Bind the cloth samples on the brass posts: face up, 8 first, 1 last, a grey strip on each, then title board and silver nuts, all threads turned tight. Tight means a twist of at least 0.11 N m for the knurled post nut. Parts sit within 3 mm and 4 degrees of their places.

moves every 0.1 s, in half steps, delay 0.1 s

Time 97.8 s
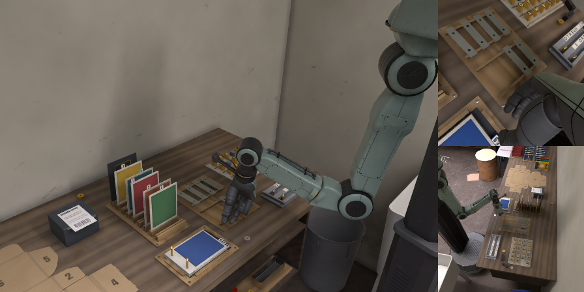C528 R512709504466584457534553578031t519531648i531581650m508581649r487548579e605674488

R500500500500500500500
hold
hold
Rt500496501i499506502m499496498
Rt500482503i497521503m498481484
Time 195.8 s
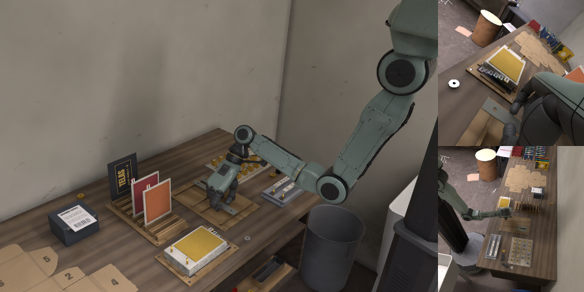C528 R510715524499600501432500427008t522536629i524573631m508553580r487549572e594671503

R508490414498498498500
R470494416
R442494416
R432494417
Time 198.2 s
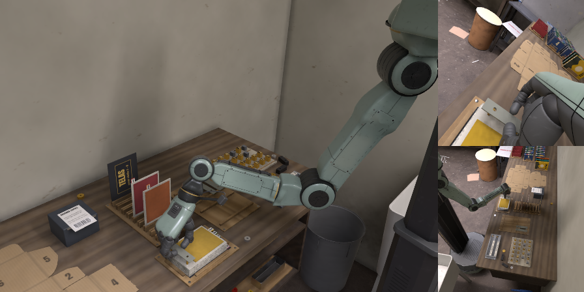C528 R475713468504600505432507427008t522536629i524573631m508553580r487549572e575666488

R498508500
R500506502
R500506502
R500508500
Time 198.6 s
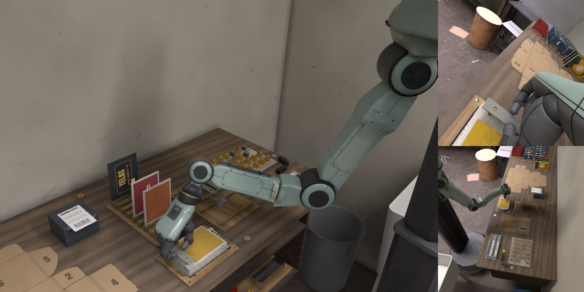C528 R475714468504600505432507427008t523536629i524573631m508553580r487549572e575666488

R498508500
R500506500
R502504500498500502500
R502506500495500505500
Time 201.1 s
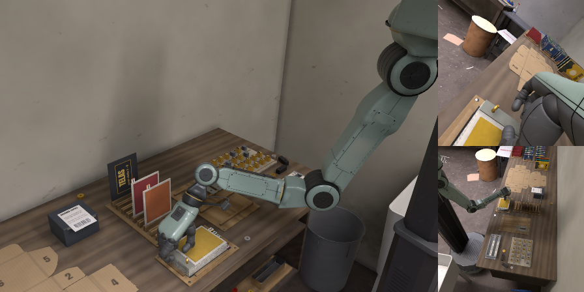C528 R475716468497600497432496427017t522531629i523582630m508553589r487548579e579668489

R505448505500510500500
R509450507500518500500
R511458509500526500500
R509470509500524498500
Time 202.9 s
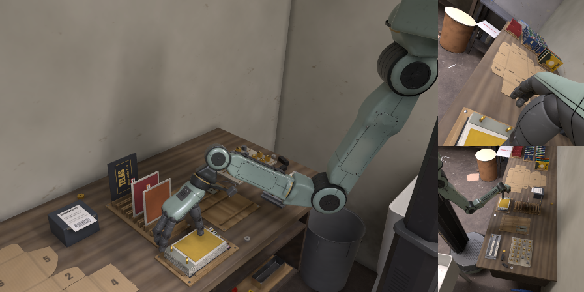C528 R477701470497600498418496443113t522489648i529624649m507618650r487548580e583669488

Ri501500500
R500498502t500506501i501498501m500496500
R497496506500504498500t500510501i500495501m500492500
R495492509500508498500t500512501i500492500m500489500
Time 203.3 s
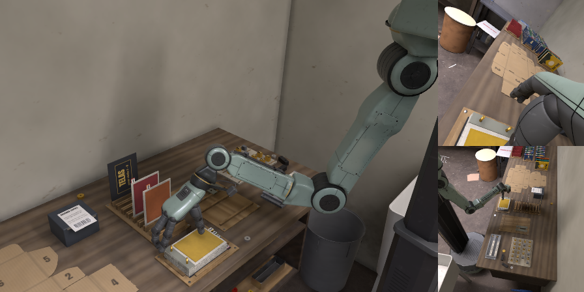C528 R477701470497600498418496443115t519488648i531624649m508625650r487548580e583669488

R490486515500514496500t500511500i500491500m500489500
R487480523500518496500t500511500i500490499m500489500
R487476525500520496500t500511500i500490500m500489500
R487476525501520494500t500511500i500490500m501489500
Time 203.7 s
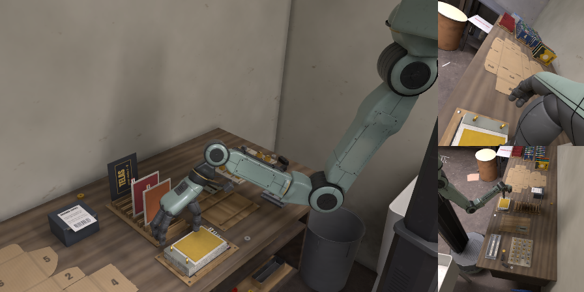C528 R476698474499600498413498451089t520503649i531613650m508611650r487548580e581668489

R485476524500520496500t500511500i500490500m501489500
R485478524500520496500t500511500i500489500m500489500
R487478525502520496500t500510500i500489500m500489500
R487476525500520498500t500509500i500489500m500489500
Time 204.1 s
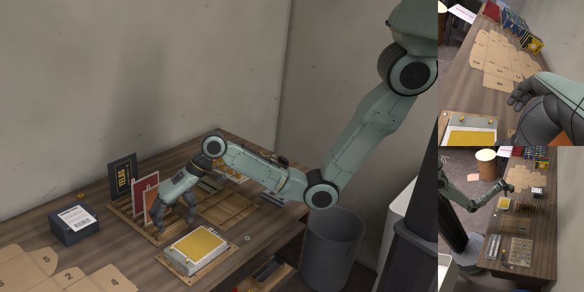C528 R473693479502600498406501465062t520517649i531600650m508597650r487548580e578667489

R487476523500522498500t500508500i500489500m500489500
R487478525500522498500t500509500i500489500m500489500
R485478524500522498500t500509500i500489500m500489500
R485476524500522498500t500510500i500489500m500489500
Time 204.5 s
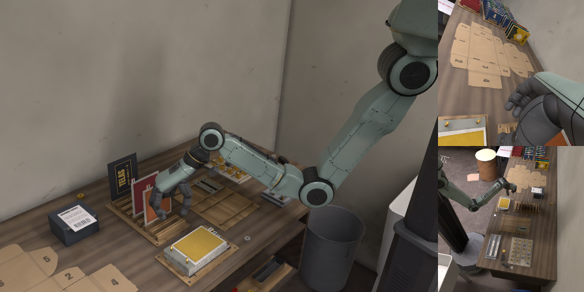C528 R470688485504600497402503481038t520527649i531585650m508583650r487548580e574666490

R487476525500520500500t500510500i500489500m500495500
R487478525500520500500t500510500i500495500m500495500
R487478525500522500500t500504500i500495500m500496500
R487476525500522500500i500499500m500499500
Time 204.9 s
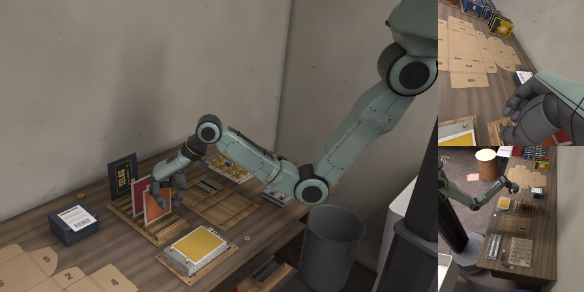C528 R467683490504600496400504497015t520539649i531573650m508573650r487548580e571664491

R487476525500522502500t501508497i499493498m500495498r500500499
R487476525500522502500t500502500i500498500m500499500r500501500
R489478525500522502500t500506498i500497499m500497499r500500499
R489478525500522502500t501512496i499495498m499494497r500500497
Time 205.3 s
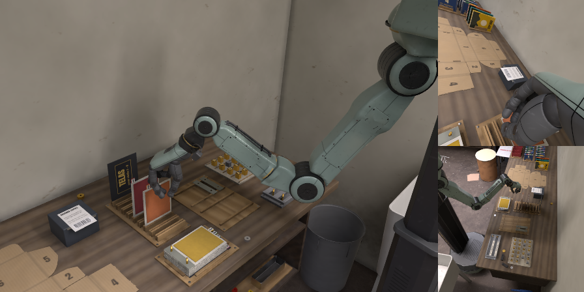C528 R464678495503600495401503512005t520544648i530569649m508569649r487548579e567662491

R487480527498524502500t499498501i500501501m500501501r500500501
R485482526498524504500t499494502
R484488528500526504500i501503501r500500502
R484494530500528504500m500501500
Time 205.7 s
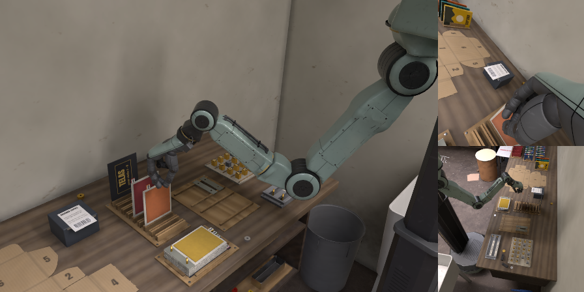C528 R461673501500600493405502532003t519546648i530569650m508568650r487548579e564660492

R484496530499528506500
R486498531499528508500
R486500531499530508500
R486500531499528508500
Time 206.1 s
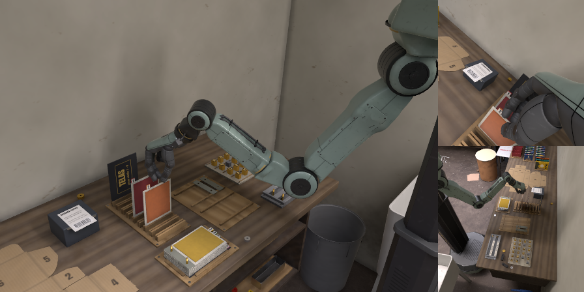C528 R457672508494600493414498551007t519543648i531569650m508569650r487548580e563659492

R487504527499524508500
R489512521499518506500
R495514511500510502500
R500512504500504500500
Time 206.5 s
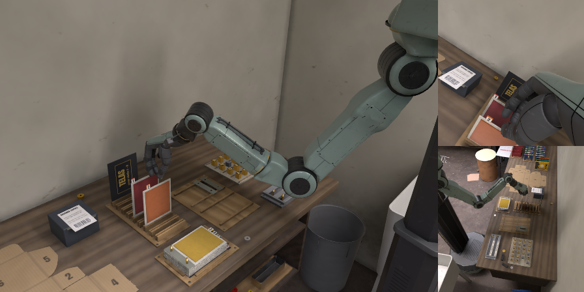C528 R454673514487599493425495566007t519543648i531569650m508569650r487548580e562659493

R500506500
hold
hold
R500502500
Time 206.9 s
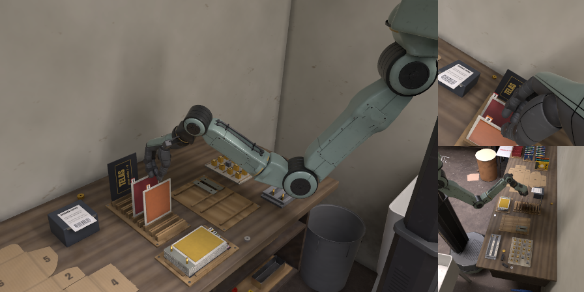C528 R454675514487599493427495568007t519543648i531569650m508569650r487548580e563659493

R500512500
R500522500
R500532500
R500536500500500502500
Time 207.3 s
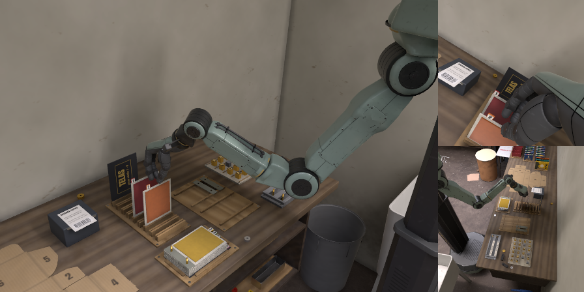C528 R454678514487599493426495568007t519543648i531569650m508569650r487548580e564660492

R502534500
R502526500
R500518500
R500512500
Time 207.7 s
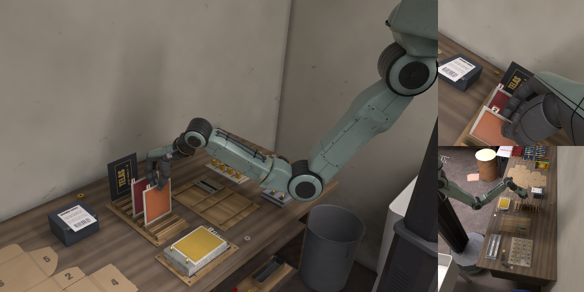C528 R454685514487599493427495568007t519543648i531569650m508569650r487548580e567662492

R500508500
hold
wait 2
Rt500503500i500497500m500497500
Rt500505500i500496500m500495500
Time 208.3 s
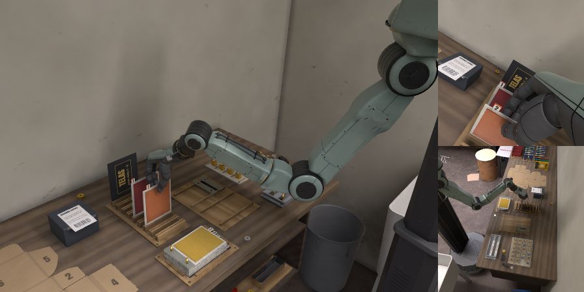C528 R454687514486599493427494568007t519543648i531569650m508569650r487548580e567662492

Ri500496500
Rt500499500m500499500
Rt501507498i499498499m500498499r500500499
Rt502515495i498495498m499494497r500500496
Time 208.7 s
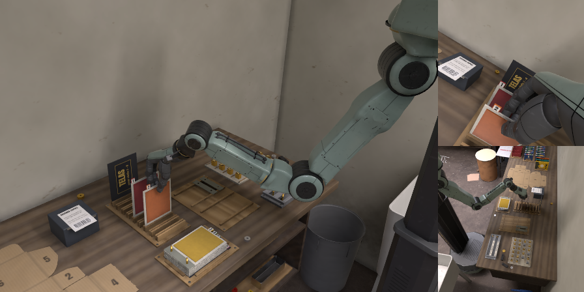C528 R454686514486599493427494568003t519544649i531566650m508566650r487548580e567662492

Rt502520493i498492497m499492496
Rr500500496
R500494500i498491496m499491495r500500497
R500484500498500498500i498491497r500500497
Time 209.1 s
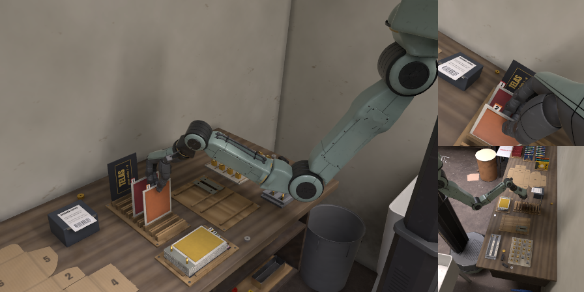C528 R454687514486599493427495568000t519547648i530566650m508566650r487548575e567662492

R502468500497500496500r500500497
R504452502494502497500m500491496r500501497
R510450501488506499500
R521466496478510499500r500501497
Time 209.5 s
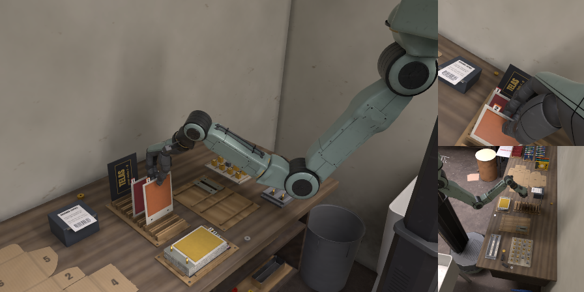C528 R455679514488599490427498569000t519547648i530566650m508566649r487549571e564660493

R529482495472514501500
R535494496470518500500
R537500496469520502500r500501498
R537502494468520502500
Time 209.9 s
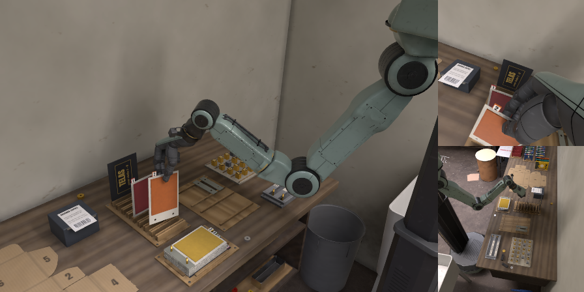C528 R461675513484594471436512576000t519547648i530566650m508566650r487550569e566661495

R535502496468520500500
R535502496468520498500
R535504496470520500500
R535508494470520500500
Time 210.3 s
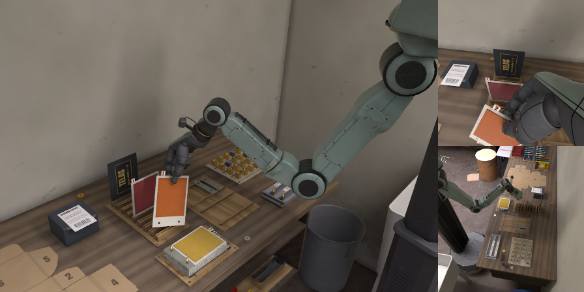C528 R468675510477585452448531580000t519547648i530566650m508566650r487551567e571664497

R535512494468520498500
R537516492468520498500
R535522494470522498500
R535526494470522498500
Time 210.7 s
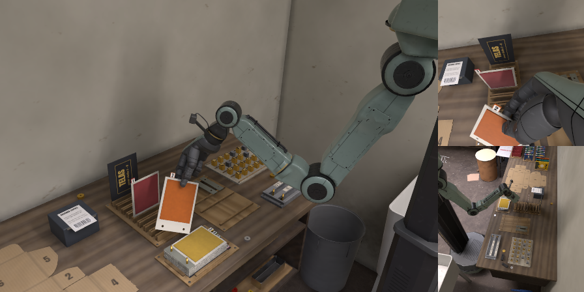C528 R476678508468572438461549578000t519547648i530566650m508566650r487551567e579667498

R535528494468520498500
R535530492468520496500
R535532492470522496500
R533532492470522496500
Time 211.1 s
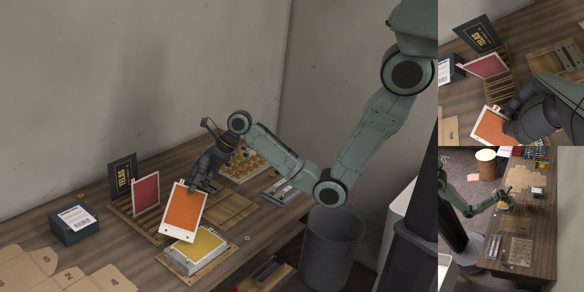C528 R483684506458557429474567569000t519547648i530566650m508566650r487551567e589670497

R533532492470520496500
R535532492470520496500
R535532492468522496500
R535530492468522496500
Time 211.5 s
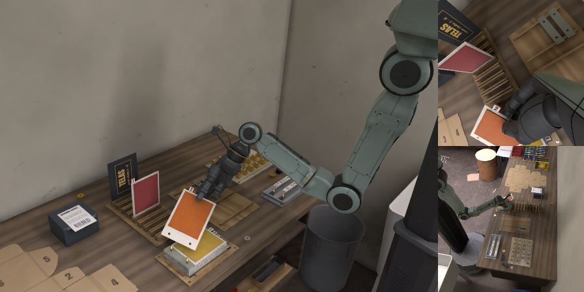C528 R490690504447541426486582555000t519547648i530566650m508566650r487551567e600673494

R533530490470520494500
R533530490470520494500
R533532490470520494500
R533532492470522494500
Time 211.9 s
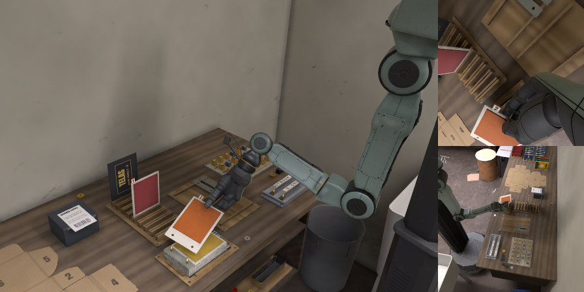C528 R497696502436525427497593536000t519547648i530566650m508566650r487551567e610674490

R533530490468520494500
R533528490470520494500
R527524491474516495500
R519518494480512498500
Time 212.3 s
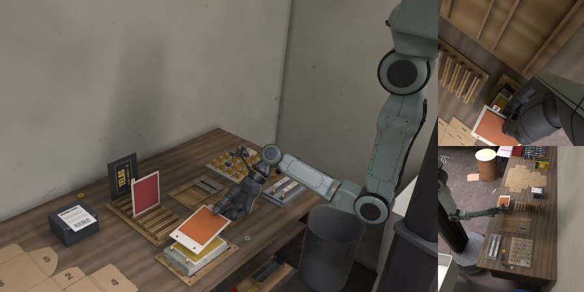C528 R504702500426512434504599514000t519547648i530566650m508566650r487551567e619675485

R511510495488508499500
hold
R502500500
hold
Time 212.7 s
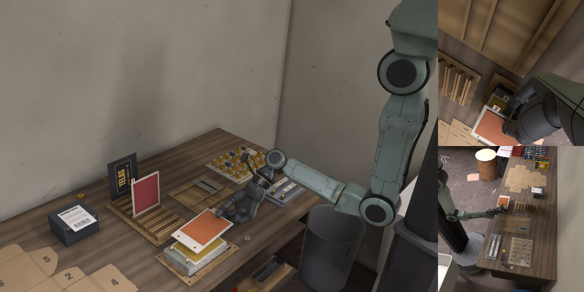C528 R506704499423508437506600506000t519547648i530566650m508566650r487551567e622675483

R500500500
R495498495502500498500
R486496486509502495500
R481494477511502491500
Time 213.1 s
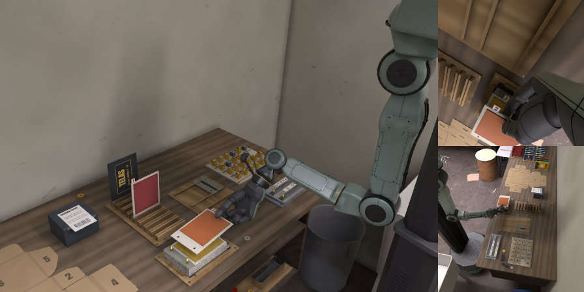C528 R505704499423510437507599508000t519547648i530566650m508566650r487551567e622675483

R481494476511502489500
R484498482509502493500
R491506491504500497500
R498508498
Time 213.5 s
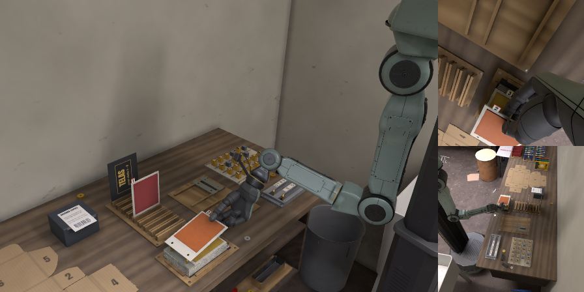C528 R501704494423520440513598515000t519547648i530566650m508566650r487551567e621675484

R500508500
R500508500
R500506500
R500506500
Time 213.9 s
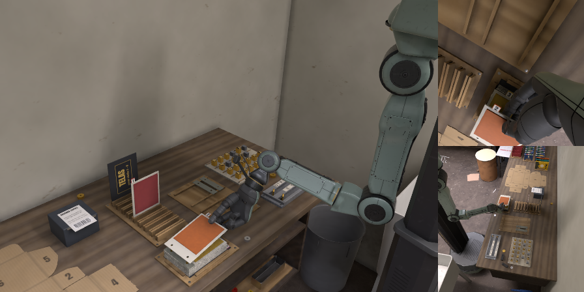C528 R501705494423520439513598515000t519547648i530566650m508565650r487551567e620675484

R500510500
R500510500
R500510500
R498508500502502498500t501518493m499492496r500501500
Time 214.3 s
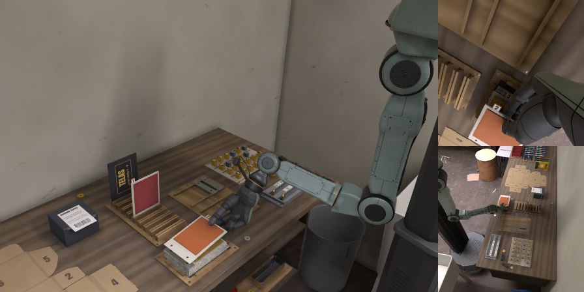C528 R501707494423520439513598515000t519547648i530566650m508565650r487551567e621675484

R498504500504502497500
hold
hold
R500498498504498497500t501513495i499493497m500494497
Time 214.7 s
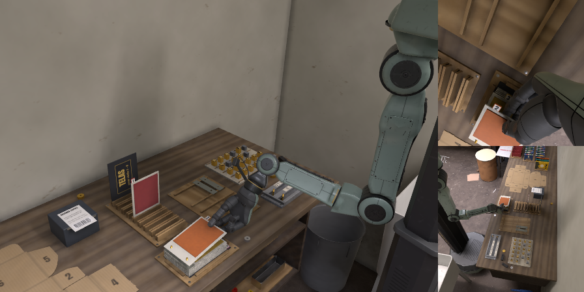C528 R500708494423522440515597517000t519547648i530566650m508566650r487552567e620675485

R500498498509498491500t500504499i500498499m500498499
R498498498516500486500t500499500i500501500m500501500
R497498496523500481500
R497498496525500477500i500501500m500501500
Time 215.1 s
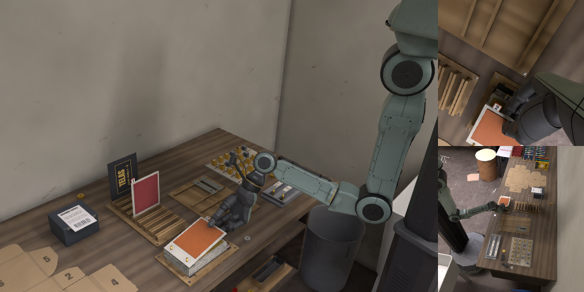C528 R500709494426534442523594526003t519545649i530567650m508567650r487552567e619675486

R495498495525500477500t500499500
R496498498527500477500t500497500i500503500m500503500
R500496500527500477500t500493500i500507500m500507500r500499503
R507492509525500477500t501489500i500511499m500510500r500499506
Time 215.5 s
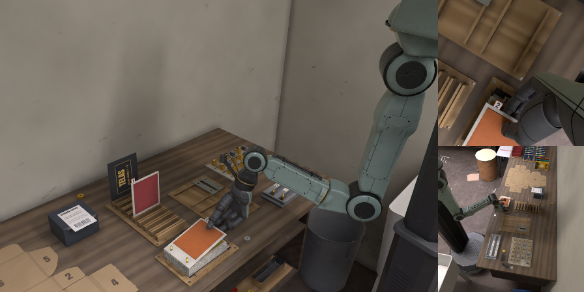C528 R500709494434557452539582543007t519543648i530570650m508569650r487552567e611675488

R516492518523498479500t501489500i500513499m500510500r500499506
R521492523520492482500t501493500i500508499r500499507
R523494523518484486500t500497500i500502500r500499506
R522496521518478488500r500498505
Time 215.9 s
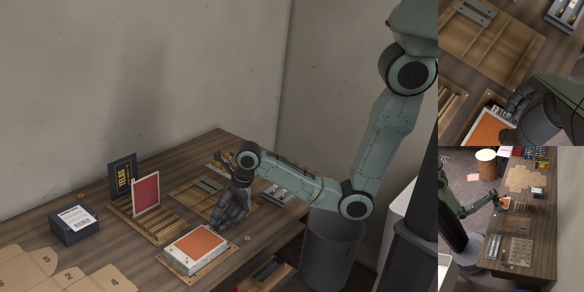C528 R504708498445573460547567557030t520532648i530583649m508580650r487550576e605674488

R522498519515472490500i500498501r500499503
R520500517513470492500
R520500517511472493500
R514498514509478495500
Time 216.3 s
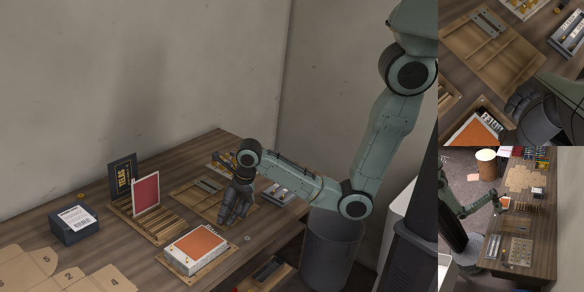C528 R510708502459581458538556573030t519531648i530581650m508580650r487548579e604674488

R509500509506486497500
R504500502504494498500
R502500500502498498500
R500500500
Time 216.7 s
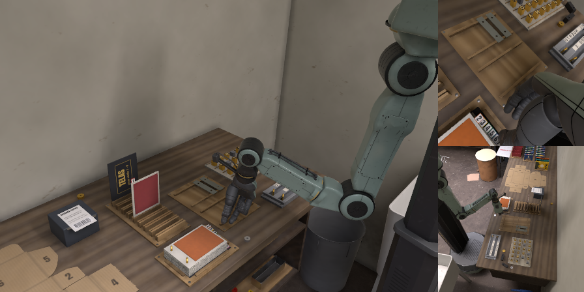C528 R512708503465584458532553579030t519531648i530581650m508580650r487549580e605674488

hold
hold
Rt500496501i500507501m500496497
Rt500482503i497521503m499481483
Rt500467501i494534501m499472461
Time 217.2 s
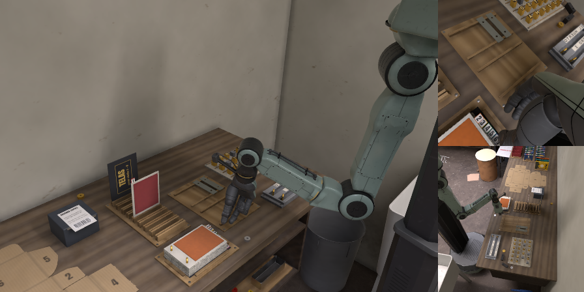C528 R512708503465584458533552579033t519529649i530585651m508578648r487549580e605674488

Rt501464498i492534497m500480455
Rt500472496i493523495m501492460
Rt500485497i495511496m501500479
Ri497504499m501499491
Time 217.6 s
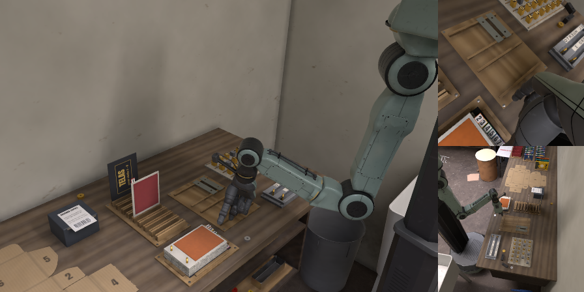C528 R512708503465584458533552579079t520490648i522623649m507553596r487549580e605674488

Rm500500497
Rm500500498
hold
R497500506498494500500t500508502i500491502
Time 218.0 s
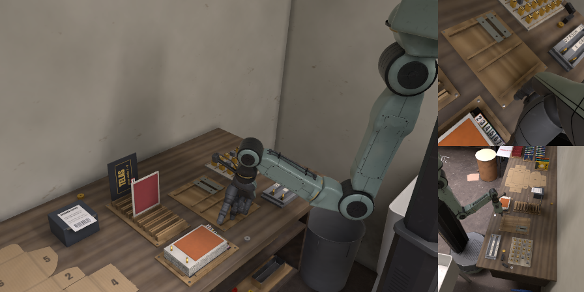C528 R512708503465584458533552579083t519487647i520625648m508553590r487549580e605674488

R494500515498486498500t500512501i500488501
R486502533496472498500t500514501i500487501
R478502548495458495500t500511500i500489500
R473502557493448495500t500510500i500490500
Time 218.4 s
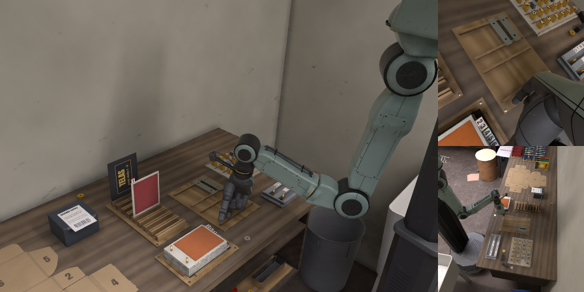C528 R510708508474584452521554582063t520500649i520611650m508553590r487549580e602674490

R472504561492446497500t500509500i500489496
R475504559494444499500t500510495i500489490
R475502557494444499500t501511488i501490485
R475502555494444501500t501510484i502491485
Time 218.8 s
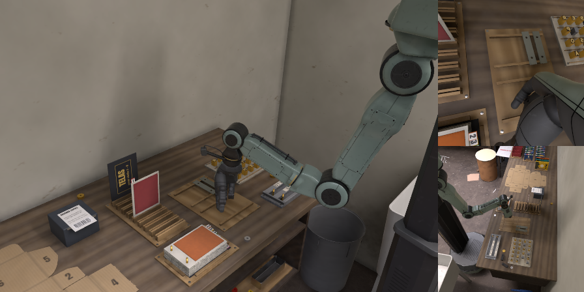C528 R506709519496581441492558581045t520511648i520597646m508553590r487549580e591671497

R475502553493444505500t501506487i502492490
R475504553495444507500t502506491i502491496
R476502551495446509500t501506495i500497499
R478502548495446509500t501507497i501497500
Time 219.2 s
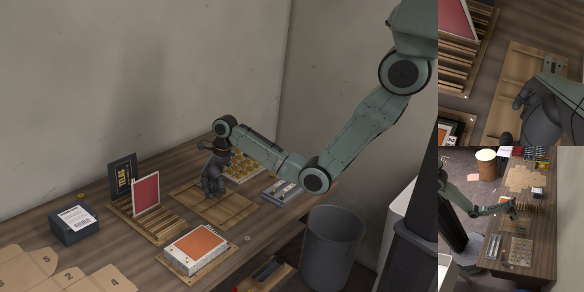C528 R501710533522578441454562564027t522523630i523584631m508553590r487549580e580666507

R478502548495446511500t500504500i500499500
R478502546494446515500t500501502i501494498m500500498r500500499
R481502544496446518500t500499500i500499500m500499500r500500501
R483504542498446518500t500503499i500499500m500500501r500500501
